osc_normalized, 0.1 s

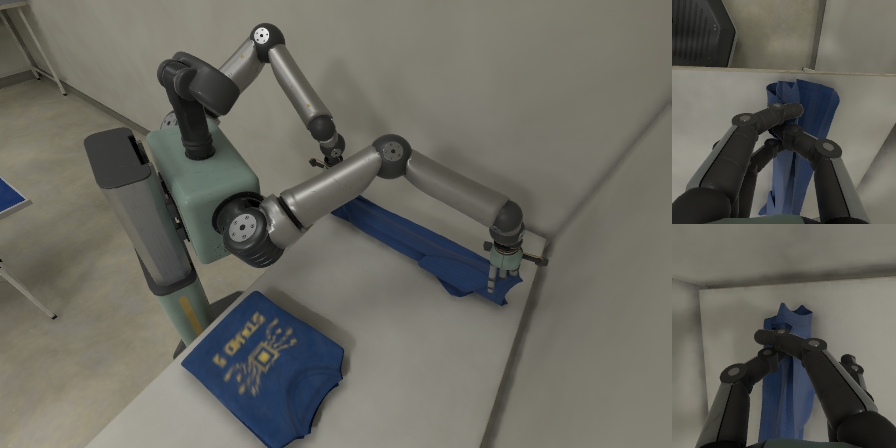R 694 -558 167, 46 -14 -88, -82 -45 -36, 0, tips 0 -4 143, 23 -20 135, 0 14 147, -23 77 145. L 467 -9 134, 19 8 -98, 92 34 21, 0, tips 0 -4 140, 23 10 139, 0 -20 148, -23 6 142. Base. Camera -84 -709 942, 43 53 -74, 82 -56 7

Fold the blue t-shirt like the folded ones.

[-0.031, -0.027, -0.041, -0.016, 0.029, -0.017, 1.00, 0.000, 0.000, 0.000, 0.000, 0.000, 0.000, 0.000, 0.000, 0.000, 0.000, 0.000, 0.000, -0.006, -0.013, -0.015, 0.004, -0.017, 0.000, 1.00, 0.000, 0.000, 0.000, 0.000, 0.000, 0.000, 0.000, 0.000, 0.000, 0.000, 0.000, 0.000, 0.000, 0.000, 0.000]
